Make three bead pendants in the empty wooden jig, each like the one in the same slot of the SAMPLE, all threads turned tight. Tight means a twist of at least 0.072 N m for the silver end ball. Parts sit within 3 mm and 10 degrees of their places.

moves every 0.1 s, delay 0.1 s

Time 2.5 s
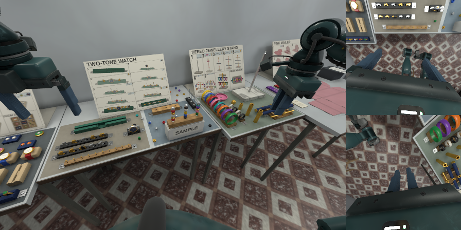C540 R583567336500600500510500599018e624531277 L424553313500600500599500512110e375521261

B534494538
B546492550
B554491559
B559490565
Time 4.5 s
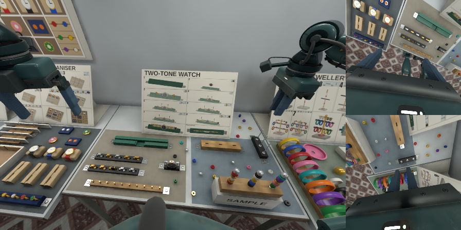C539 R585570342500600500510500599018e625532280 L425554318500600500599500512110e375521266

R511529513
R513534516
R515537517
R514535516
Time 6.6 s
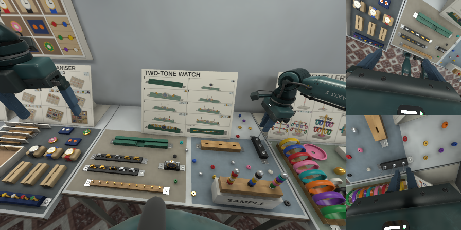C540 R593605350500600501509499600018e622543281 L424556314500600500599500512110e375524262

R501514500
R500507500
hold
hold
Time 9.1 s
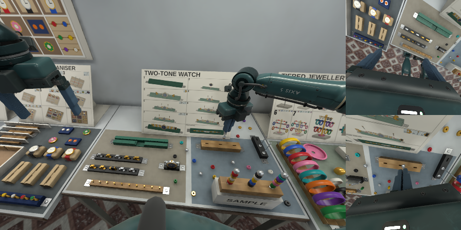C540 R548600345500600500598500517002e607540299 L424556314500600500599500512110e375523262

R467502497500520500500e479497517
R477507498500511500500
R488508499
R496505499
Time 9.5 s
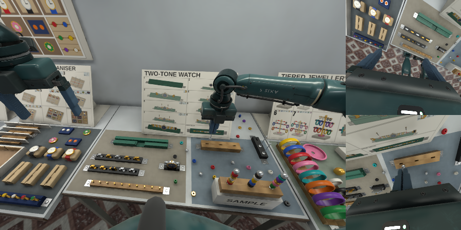C540 R536602343500600500600500492002e601541304 L424557314500600500599500512110e375524262

hold
R500500500500501500500
hold
hold
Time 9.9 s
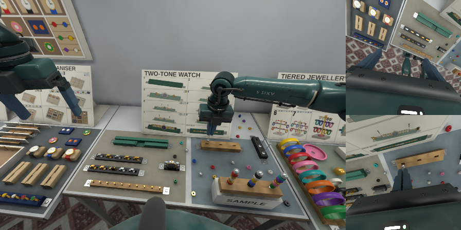C540 R536603343499600500600501491002e600541304 L424557314500600500599500512110e375524262

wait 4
R500501500
R499502500500499500500
R499503500
R499504500
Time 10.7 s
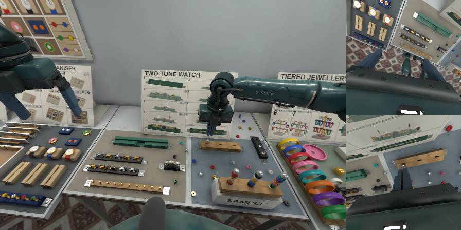C540 R535604343499600500600501492002e600541305 L424557314500600500599500512110e375524262

R500504500
R500503500
R500503500
R500503500
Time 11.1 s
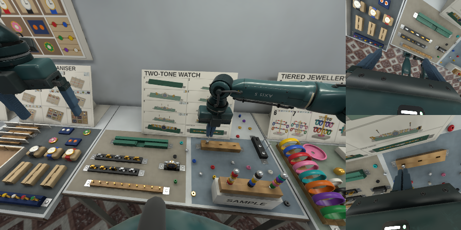C540 R535605343499600500600501492002e600542305 L424557314500600500599500512110e375524262

R500504500
R500504500
R500505500
R500506500
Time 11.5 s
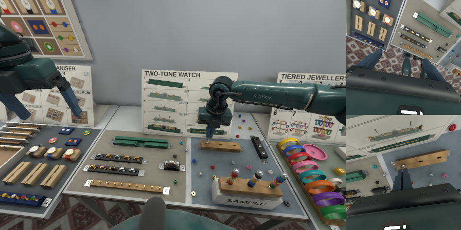C540 R535607343499600500600501492002e600543305 L424557314500600500599500512110e375524262

R500506500
R500505500
R500503500
hold
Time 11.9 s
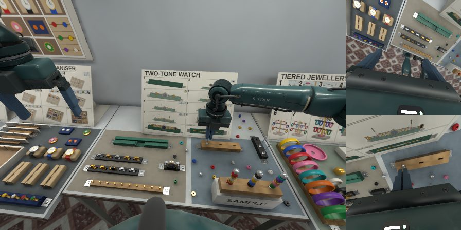C540 R535609343499600500600501492002e600544305 L424557314500600500599500512110e375524262

hold
R500500500500500500516
hold
hold
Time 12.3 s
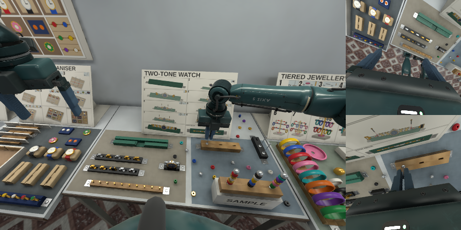C540 R535609343499600500600501492016e600544305 L424557314500600500599500512110e375524262

hold
R500499500
R500492500
R500483500
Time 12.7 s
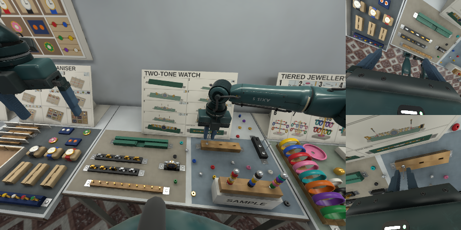C540 R535608343499600500600501492018e600543305 L424557314500600500599500512110e375524262

R504473499
R512469499
R528478499
R542491498
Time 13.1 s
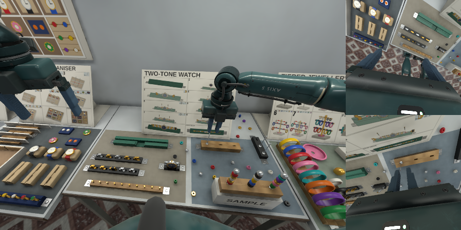C540 R541597343499600501600501492018e605539301 L424557314500600500599500512110e375524262

R549498498
R550500498
R550500498
R550500498
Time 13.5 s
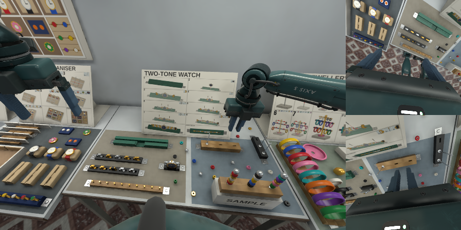C540 R563596342499600501600501492018e617540289 L424557314500600500599500512110e375524262

R550500498
R549501498500500499500
R545501498
R539501498
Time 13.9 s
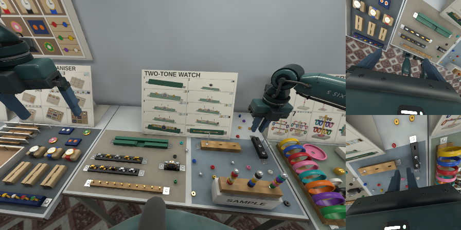C540 R584597342500600501600500492018e624541277 L424557314500600500599500512110e375524262

R527504499
R515508500
R506507500
hold
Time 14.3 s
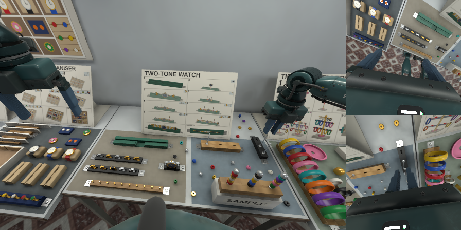C540 R593599341500600501600500492018e626542273 L424557314500600500599500512110e375524262

hold
hold
hold
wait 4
R500506500
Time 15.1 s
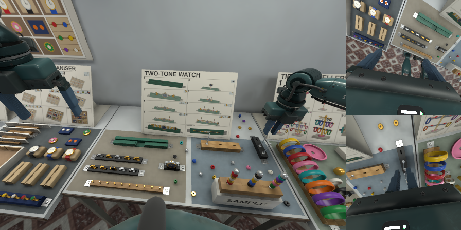C540 R592599341500600501600500492018e626542273 L424557314500600500599500512110e375524262

R500513500
R500519500e500500501 Le500501500
R500522500
R500519500
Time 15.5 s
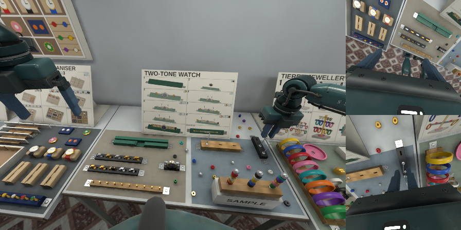C540 R592606341500600501600500492018e626542274 L424557314500600500599500512110e375524262

R500515500
R501508500
hold
hold
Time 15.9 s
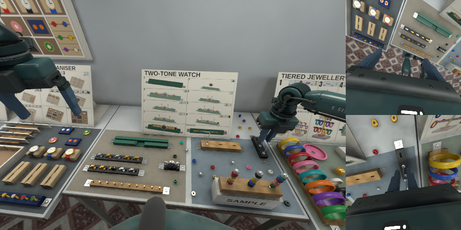C540 R593610341500600501600500492018e626543274 L424556314500600500599500512110e375523262

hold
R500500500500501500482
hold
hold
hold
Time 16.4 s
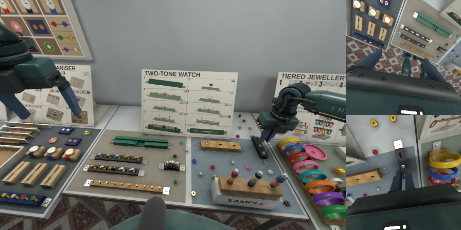C540 R593610341500600501600500491003e626543274 L424556314500600500599500512110e375523262

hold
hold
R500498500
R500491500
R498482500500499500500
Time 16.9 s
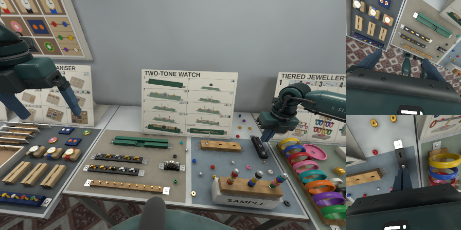C540 R593610341500600501600500491002e626543274 L424556314500600500599500512110e375523262

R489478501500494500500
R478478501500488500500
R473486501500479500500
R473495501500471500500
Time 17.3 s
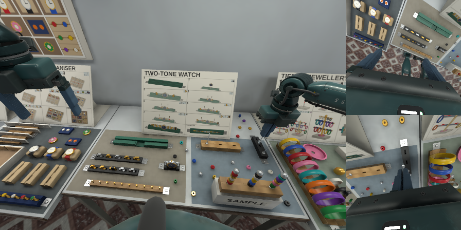C540 R586601342500600501600500504003e624541277 L424556314500600500599500512110e375523262

R474500500500468500500
R474500500500467501500e492497513
R475500501500467501500e491496514
R475500501500468500500
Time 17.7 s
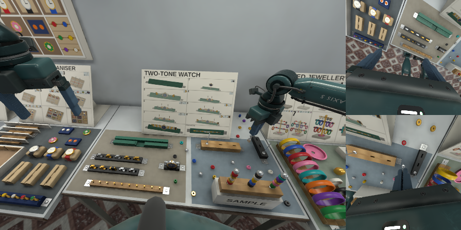C540 R575600342500600501586500551002e621540283 L424556314500600500599500512110e375523262

R475501500500468500500
R476500500500467500500
R476500501500467500500
R475500501500468500500
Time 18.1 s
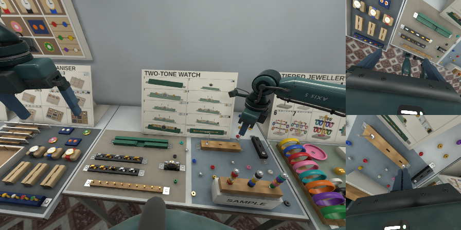C540 R564600342500600501551499586002e617541289 L424556314500600500599500512110e375524262

R474500501500471501500
R473500501500475501500
R478505500500484500500e488498513 Le500501500
R485509500500493500500
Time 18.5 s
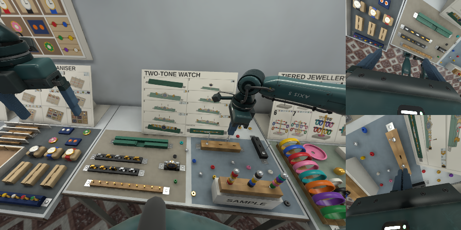C540 R552601342499600501513499599002e611541295 L424556314500600500599500512110e375524262

R493506500
R498502500500499500500
hold
hold
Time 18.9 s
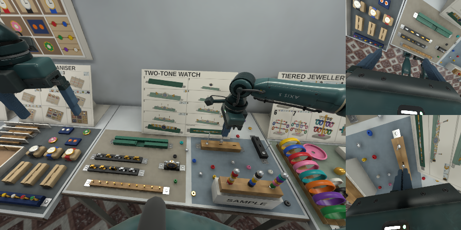C540 R550603342500600501508499600002e610541296 L424556314500600500599500512110e375523262

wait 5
R500501500
R501502500
R501503500
R500504500
